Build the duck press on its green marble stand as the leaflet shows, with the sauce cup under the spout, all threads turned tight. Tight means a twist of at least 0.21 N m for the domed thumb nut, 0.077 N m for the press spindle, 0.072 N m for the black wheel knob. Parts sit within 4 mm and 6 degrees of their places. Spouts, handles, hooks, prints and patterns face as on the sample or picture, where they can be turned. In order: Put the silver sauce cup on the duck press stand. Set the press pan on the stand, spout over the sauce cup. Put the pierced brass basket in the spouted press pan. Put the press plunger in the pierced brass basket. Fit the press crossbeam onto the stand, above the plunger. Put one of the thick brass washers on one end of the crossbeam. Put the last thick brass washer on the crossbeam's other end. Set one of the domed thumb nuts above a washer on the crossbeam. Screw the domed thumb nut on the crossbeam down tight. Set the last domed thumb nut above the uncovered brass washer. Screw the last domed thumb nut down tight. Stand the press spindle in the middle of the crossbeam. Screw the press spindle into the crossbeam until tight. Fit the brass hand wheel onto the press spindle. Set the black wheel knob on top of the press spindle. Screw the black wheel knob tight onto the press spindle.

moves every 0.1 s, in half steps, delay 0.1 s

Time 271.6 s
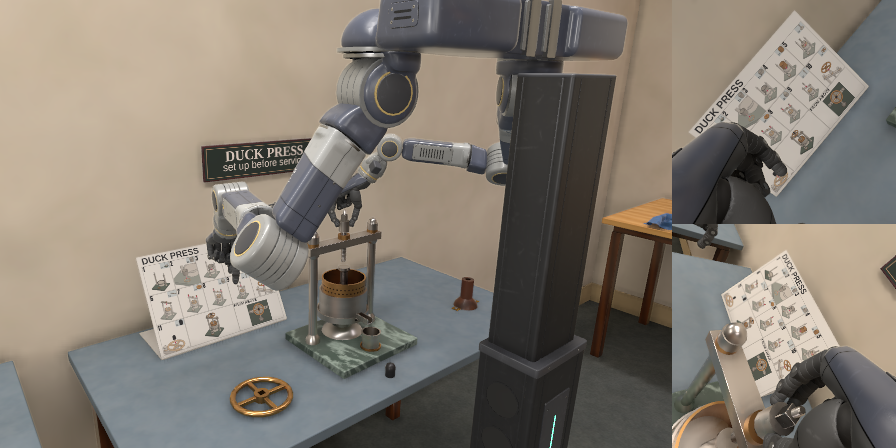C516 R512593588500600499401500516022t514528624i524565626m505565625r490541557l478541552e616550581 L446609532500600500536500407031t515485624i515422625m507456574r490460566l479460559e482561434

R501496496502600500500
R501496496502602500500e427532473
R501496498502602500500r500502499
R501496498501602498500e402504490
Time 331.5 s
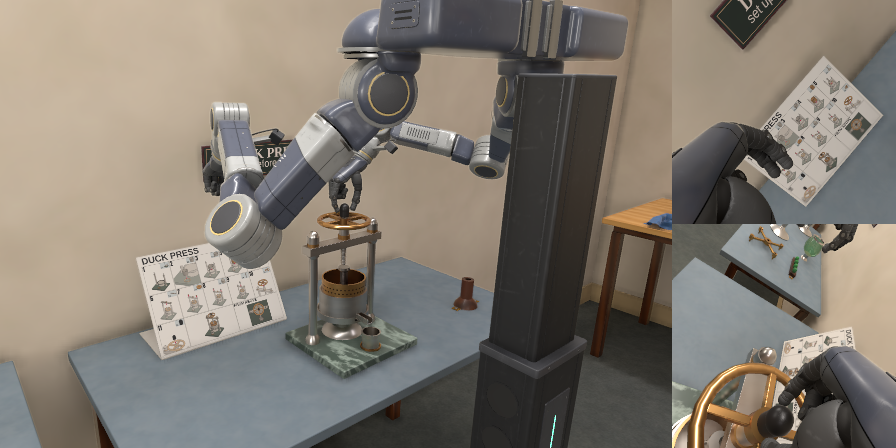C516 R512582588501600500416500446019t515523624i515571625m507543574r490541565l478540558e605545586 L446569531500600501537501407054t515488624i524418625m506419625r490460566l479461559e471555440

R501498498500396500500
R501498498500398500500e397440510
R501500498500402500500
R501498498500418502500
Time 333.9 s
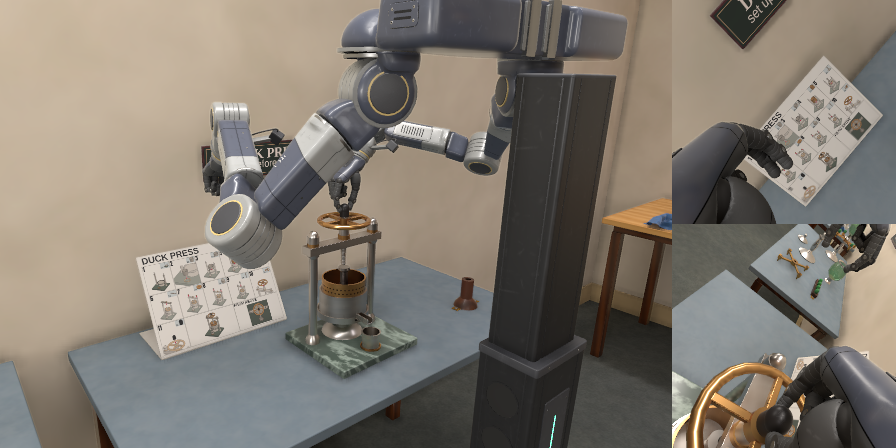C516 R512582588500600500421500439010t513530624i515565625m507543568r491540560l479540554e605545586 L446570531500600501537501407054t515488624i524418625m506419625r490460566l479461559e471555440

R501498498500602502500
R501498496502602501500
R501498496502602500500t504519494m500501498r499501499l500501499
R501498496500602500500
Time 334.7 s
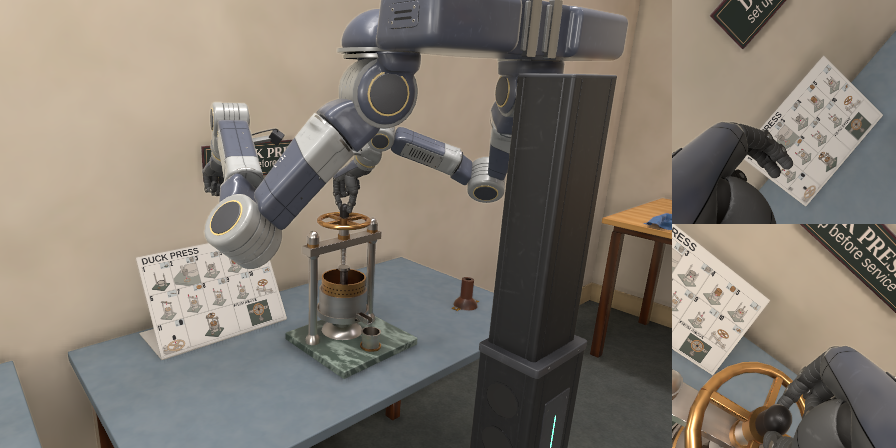C516 R512582588500600499437501578010t515530624i515565625m507545563r490542557l478542551e601559573 L446570531500600501537501407054t515488624i524418625m506419625r490460566l479461559e471555440

R501496498502574500500
R501496498501548498500
R501496498500522498500
R502496500500506500500
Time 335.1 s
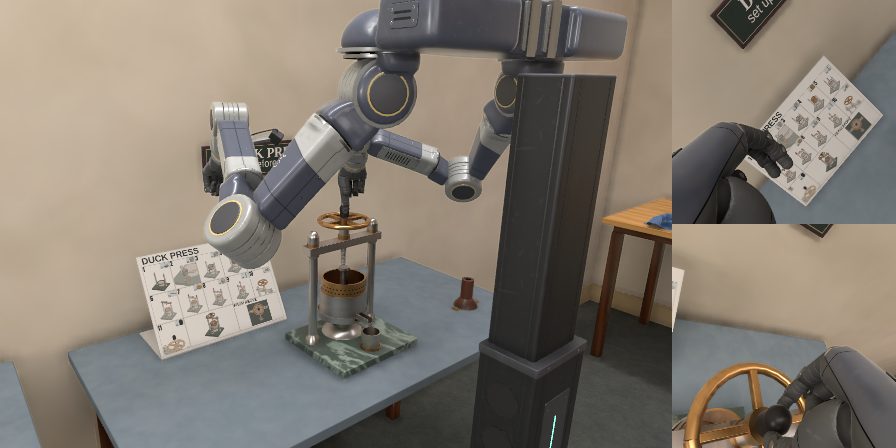C516 R512582588499600500495500600010t515529624i515565625m507545563r490543556l478542551e586558571 L446570531500600501537501407054t515488624i524418625m506419625r490460566l479461559e471555440

hold
hold
R502498500500498500500t501510497i501490497
R502498500500494500500t499500500i500499500
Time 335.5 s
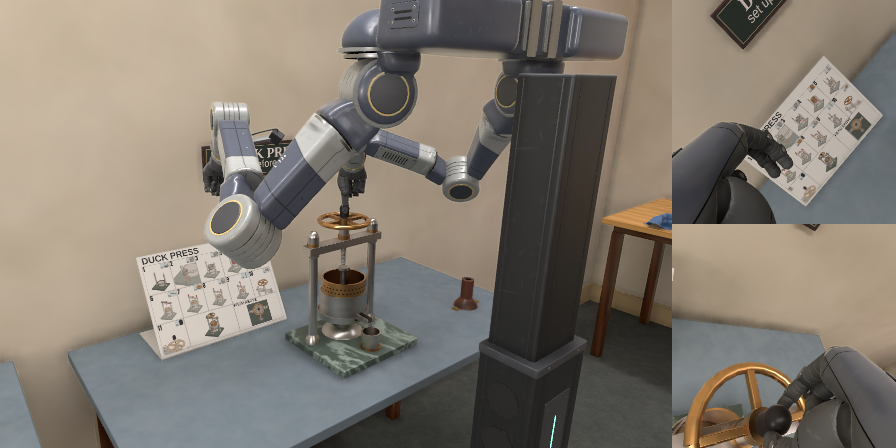C516 R512582588500600500500500600010t515529624i515565625m507545563r490543556l478542551e585558571 L446569531500600501537501407054t515488624i524418625m506419625r490460566l479461559e471555440

R501498498500490500500t500499500i500502500
R501498498500482500500t500498500i500503500
R502498500500450500500t500497500i500503500
R504500499500416500500e576504514
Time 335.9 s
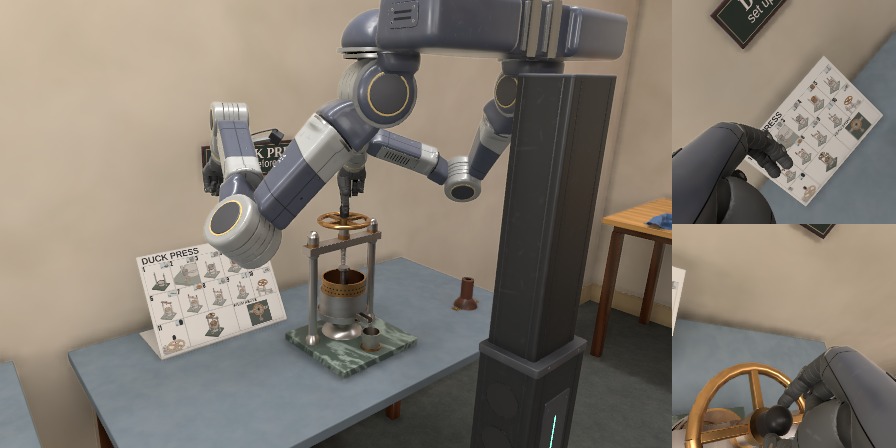C516 R512582588500600500494500600013t514527624i515567625m507545563r490543556l478542551e587559571 L446570531500600501537501407054t515488624i524418625m506419625r490460566l479461559e471555440

R506500499500402500500t500498500
R506498500500398500500t500498500m500499504r500498504l500499503
R504498499500398500500m500498507e571480519
R502498500500398502500m500498507r500498507l501498506
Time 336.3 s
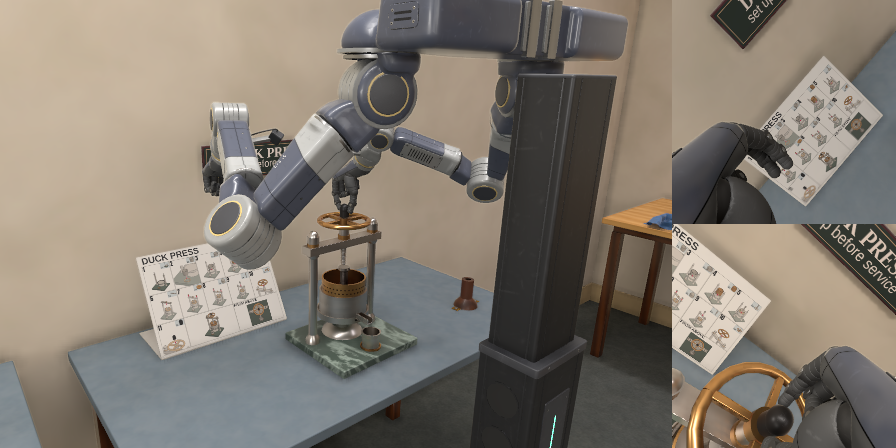C516 R512582588501600500429501571017t514524624i515570625m507544564r490543557l478541551e604559574 L446569531500600501537501407054t515488624i524418625m506419625r490460566l479461559e471555440

R502498500499398502500t501499500m499500506l500499504
R502498500498398500500m499500502r500500504l500500503
R502498501500398500500m500500502r500500502l500500502
R500498500498398500500m500500502r500500502
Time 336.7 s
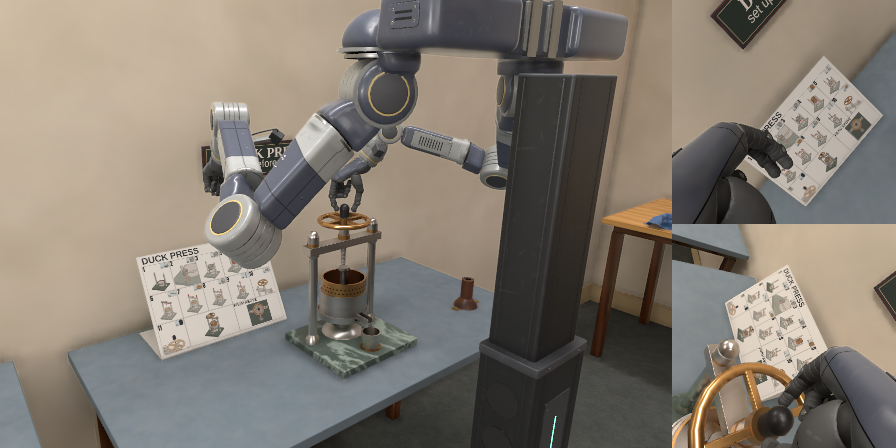C516 R512582588501600501400501501018t515523624i515570625m506543571r490541563l478540557e612551581 L446570531500600501537501407054t515488624i524418625m506419625r490460566l479461559e471555440

R500498498498398500500
R501498498500398502500r500500502l501500501
R501498498500398502500m500501501
R501498498500398500500m500501501e404446519
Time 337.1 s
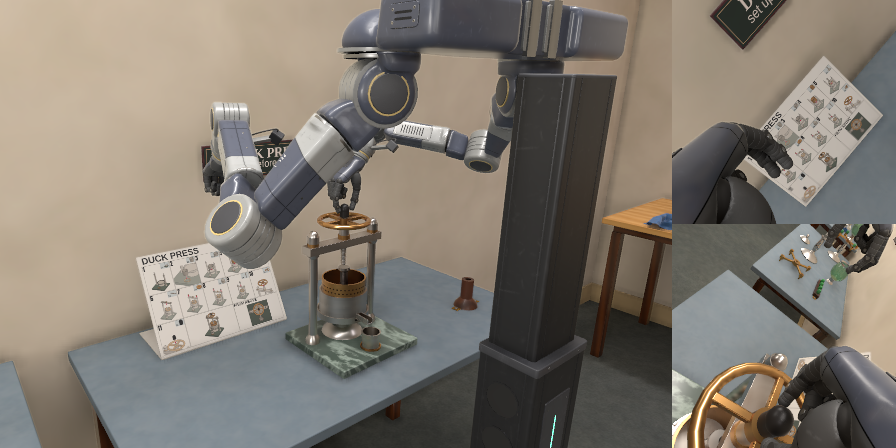C516 R512583588500600501428501430018t515523624i515570625m506542573r490541565l478539558e601542588 L446570531500600501537501407054t515488624i524418625m506419625r490460566l479461559e471555440

R501498498500398500500m500501501l500500501
R502498500500402500500
R502498500500418500500
R502498500500438500500e434466486
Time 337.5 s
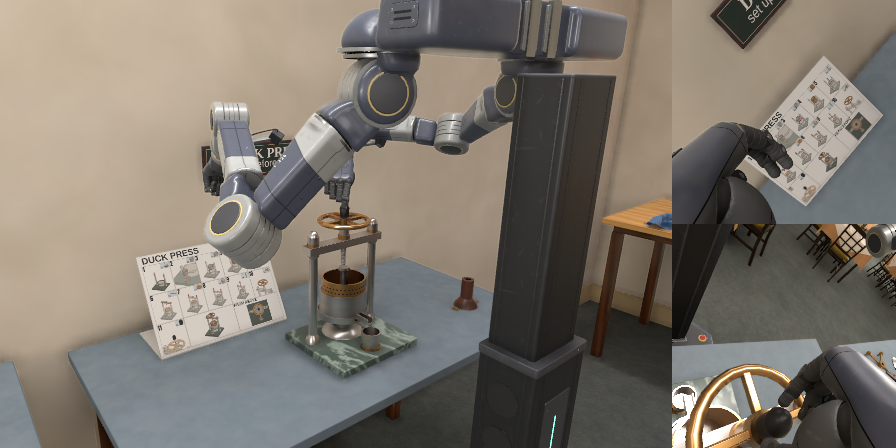C516 R512582588500600500488500401018t515523624i515570625m506543574r490541566l479539559e580531589 L446570531500600501537501407054t515488624i524418625m506419625r490460566l479461559e471555440

R504500499502466500500
hold
hold
hold
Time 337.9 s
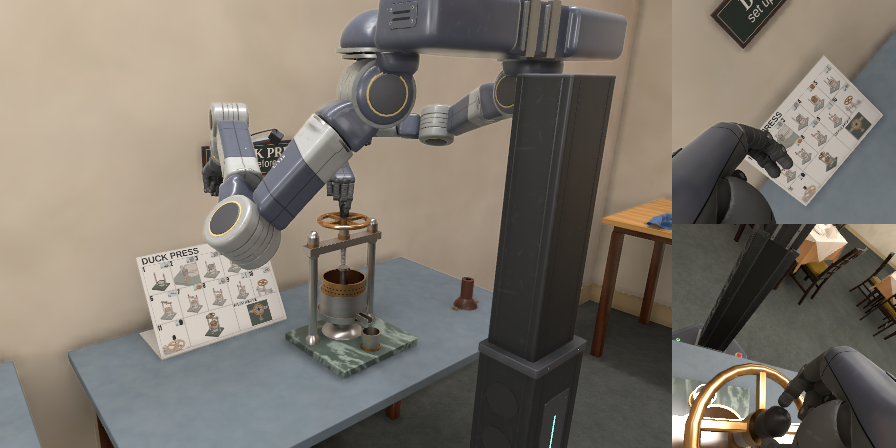C516 R512582588500600500526500403018t515523624i515570625m506543574r490541566l479539560e572527587 L446570531500600501537501407054t515488624i524418625m506419625r490460566l479461559e471555440

hold
hold
R503498497498502500500t500508500i501492500
R503500497499506502500t500502500i500497500
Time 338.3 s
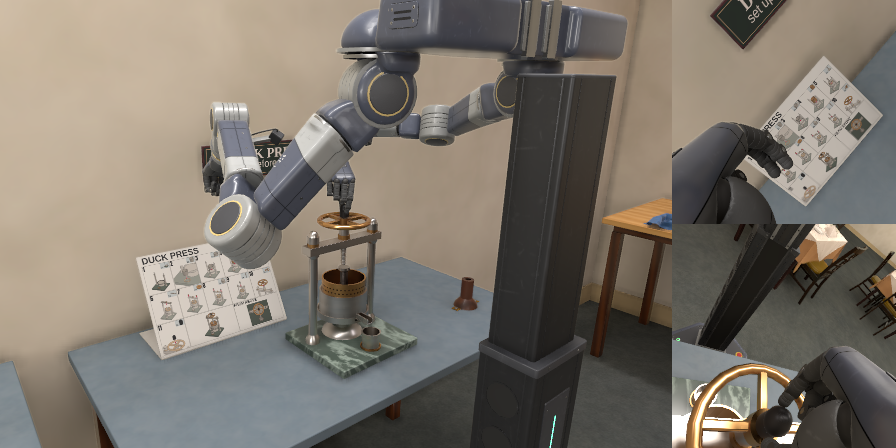C516 R512582588500600500526500403018t515523624i515570625m506543574r490541566l479539560e572527587 L446570531500600501537501407054t515488624i524418625m506419625r490460566l479461559e471555440

R503500497500510502500t500509498i501491498m500500499r500500498l500500499
R503498497500518500500t501515496i502485495m500500497r500500497l501500497
R504500499500550500500t502521494i503481494
R504500499500582500500t502517495i502485495m500500497r500500497l501500497e580534513
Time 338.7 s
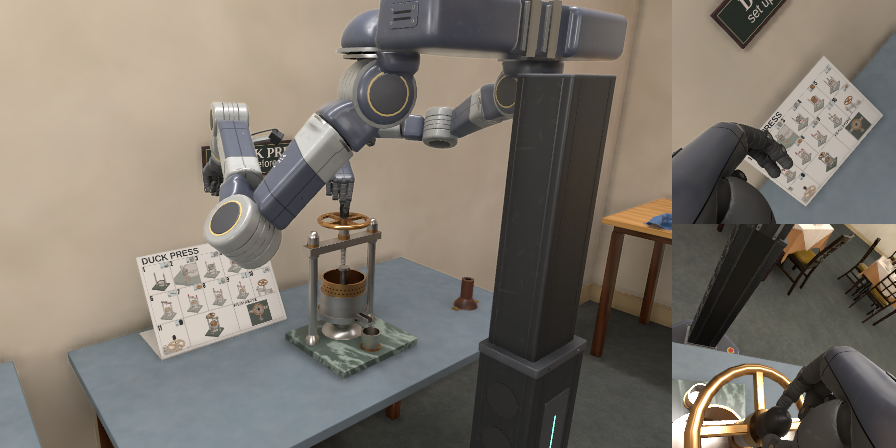C516 R512582588500600500512500401012t515527624i516564625m506543572r490541564l479539558e575528588 L446570531500600501537501407054t515488624i524418625m506419625r490460566l479461559e471555440

R506498499500598500500t502515496i502487496m500500497r500500497
R506498499498602500500t502517495i502485495m500500497r500500497l500500498
R506498499498602500500t503519494i502482494m500500497r500500497l500500498e594548486
R503498497500602500500t504520494i503481494m500500497l500500498
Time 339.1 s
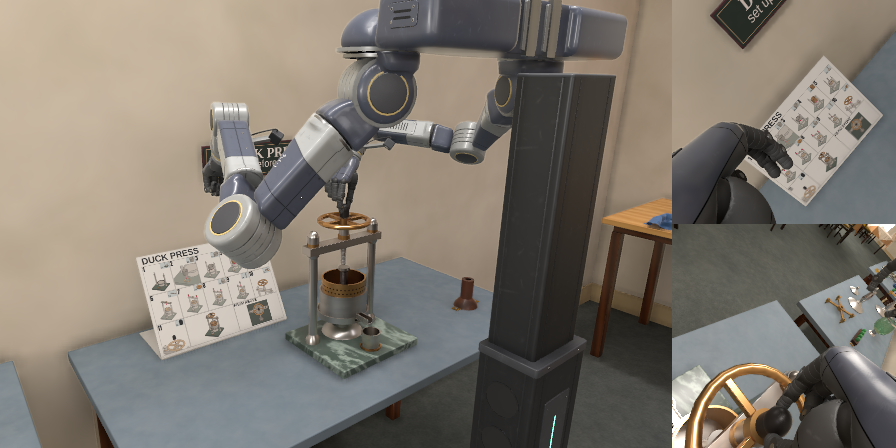C516 R512583588500600500442500419011t514528624i516565625m507544568r490540561l479540555e594538589 L446570531500600501537501407054t515488624i524418625m506419625r490460566l479461559e471555439

R503498497500602500500m500500497r500501497l500501498
R503498497500602502500m500500497l500501498e561536472
R503498495500600500500
R503498495500598500500i502480493m500501498r499501498l500501498
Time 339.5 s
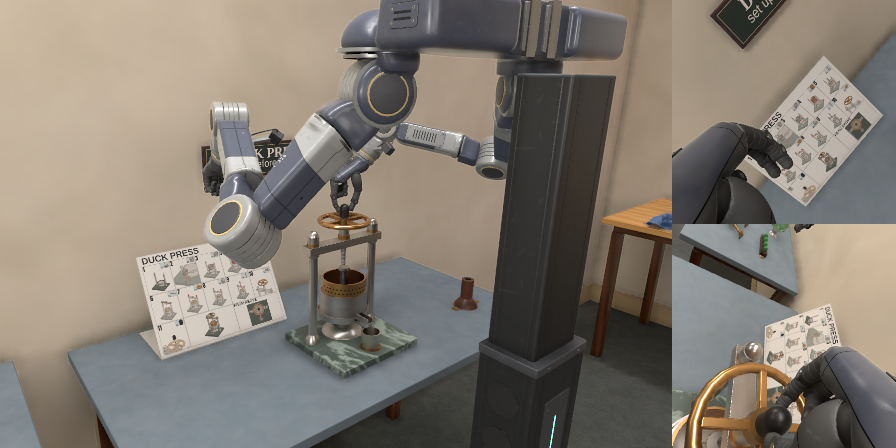C516 R512583588500600500401500483010t514529624i516565625m507544565r490541558l479540552e611547584 L446570531500600501537501407054t515488624i524418625m506419625r490460566l479461559e471555440

R503498495500598500500
R503498495500600500500
R501498496502602500500
R501498496501602498500
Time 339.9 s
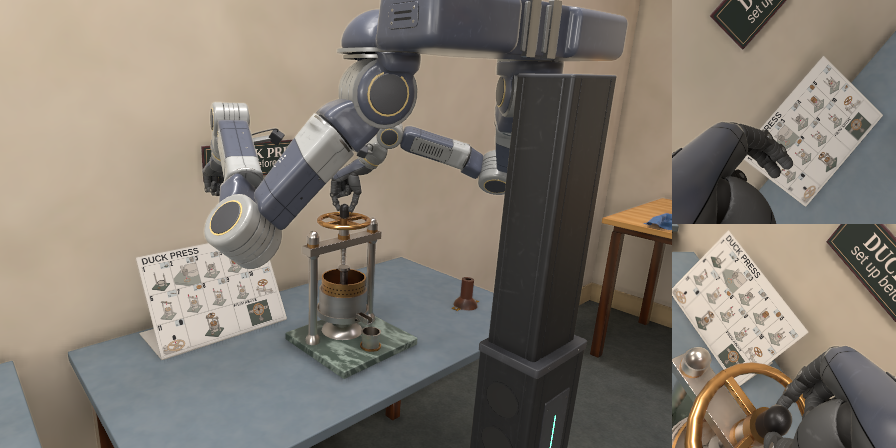C516 R512583588499600499417500555011t514529624i515565625m507545563r490542556l478541551e611555577 L446570531500600501537501407054t515488624i524418625m506419625r490460566l479461559e471555440

R501498496500602498500e415506491
R501498498500600498500
R501498498501584498500
R501498496501564498500
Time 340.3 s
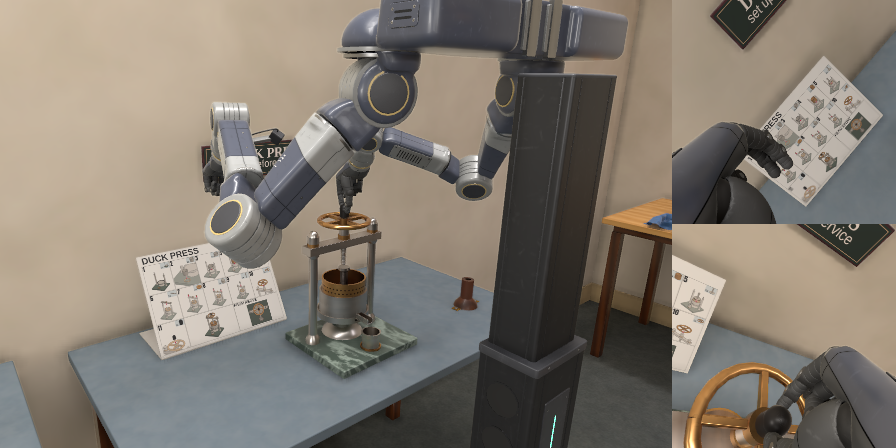C516 R512583588499600499477501597011t514529624i515565625m507545563r490542556l478541551e595558573 L446570531500600501537501407054t515488624i524418625m506419625r490460566l479461559e471555440

R501498496501538498500
hold
Rt505519494r500501499
hold
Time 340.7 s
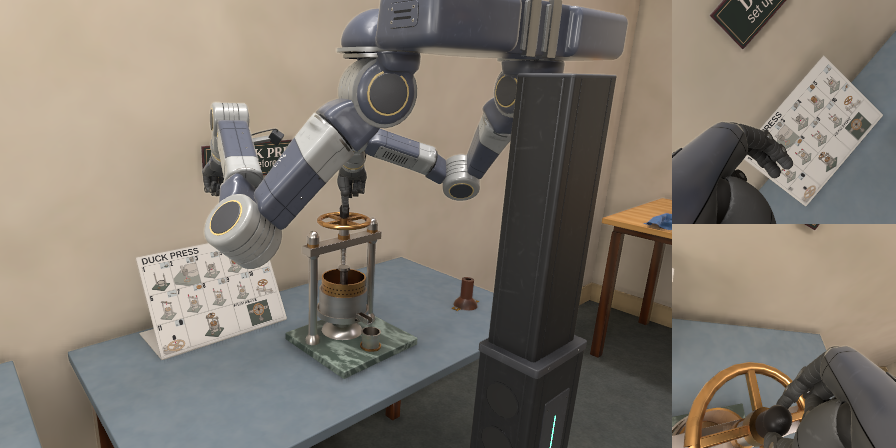C516 R512583588499600500501500600011t514529624i515565625m507545563r490542556l478541551e586558572 L446570531500600501537501407054t515488624i524418625m506419625r490460566l479461559e471555440

Rt503515496i502484495
R501498498500498500500t501506499i501494499
R501498498500494500500t499499500i500501500r500499500
R501498498500490500500t499498500i500502500
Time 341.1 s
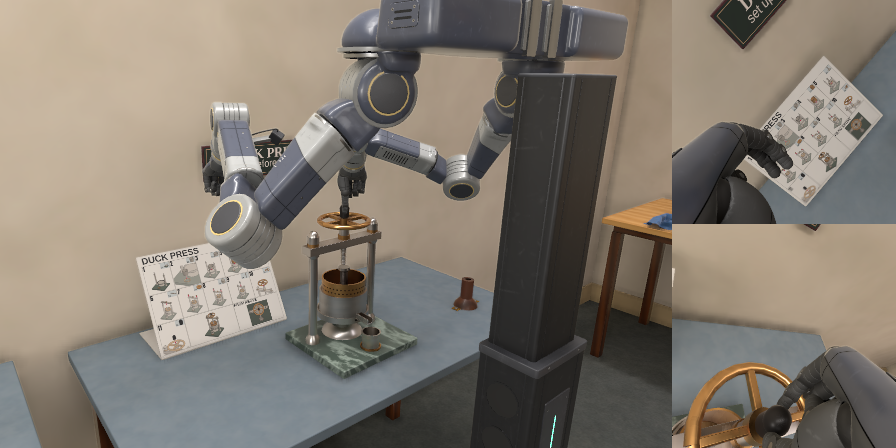C516 R512582588499600500499500600012t515528624i515566625m507545563r490543556l478541551e586558572 L446570531500600501537501407054t515488624i524418625m506419625r490460566l479461559e471555440

R501498498500484500500t499497500i500503500e511496510
R502498500500454500500
R502500500500418500500e574502514
R506500499502402500500t500498500m500499503r500500503l500499502
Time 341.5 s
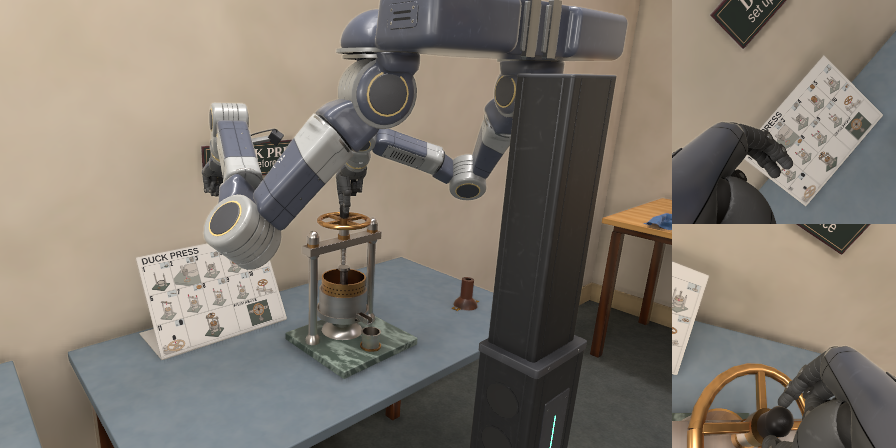C516 R511582588500600499472500596017t514525624i515569625m507545563r490542556l478541551e591558573 L446570531500600501537501407054t515488624i524418625m506419625r490460566l479461559e471555440

R506498499502398500500m500500506r500499504l501498505
R504498499500398500500t501499500i500501500m500500506r500499507l500499504e573478518
R502498500499398502500m500500506
R502500501499400502500m500500502r500500504l500500502
